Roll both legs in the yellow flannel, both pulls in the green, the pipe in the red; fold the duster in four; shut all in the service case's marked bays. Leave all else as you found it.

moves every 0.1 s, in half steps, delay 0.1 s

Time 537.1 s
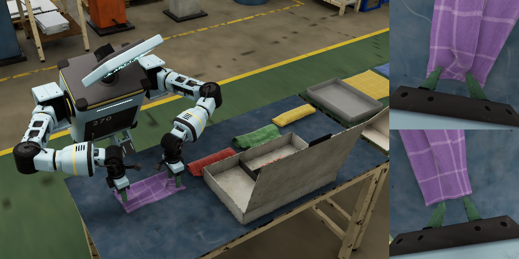C537 R424804534503600502553500415042e346744528 L476815567500600500447500585058e517744630

L503504497
hold
hold
L501496498
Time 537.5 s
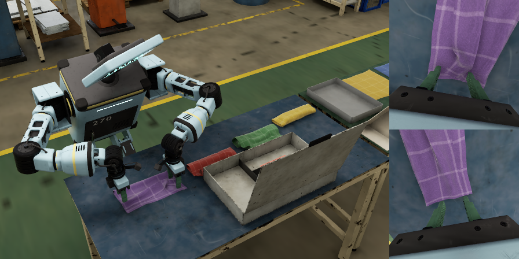C537 R424804534503600502553500415042e346744528 L477815567499600500447500585062e516744630

L501488498e497486497
L501474498
L500462500
L500456500
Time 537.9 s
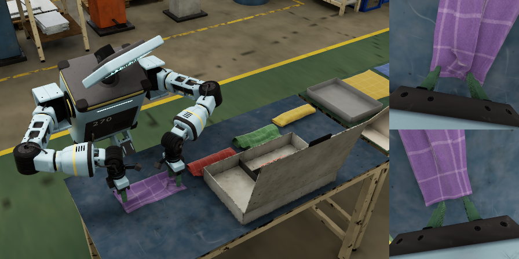C537 R424804534503600502553500415042e346745528 L477810566500600500447500585062e516740630

L502460501
L500474500
hold
hold
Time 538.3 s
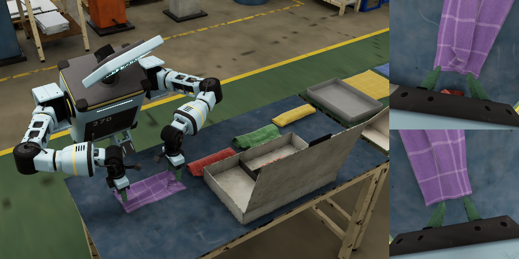C537 R424804534503600502553500415042e346745528 L477804567500600500447500585062e517738631

R500500504500502500500 L502500496500504500497
R498498510500508500500 L502498490500508500493
R496496518501514498500 L501498483499514502500
R496496524501520498500 L501496478498520504494
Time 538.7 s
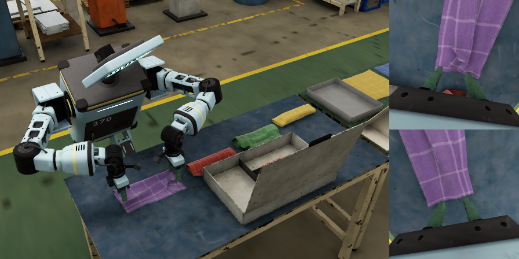C537 R424804536503600502548500412042e345745528 L477804565499600500453500588055e516738630

R496496533501526498500e497488501 L503496473498526505500
R497494536502530496500 L502496470498530505495
R496494538502532496500 L500496470498532505500
R496498538503534499500 L498496471498534504500
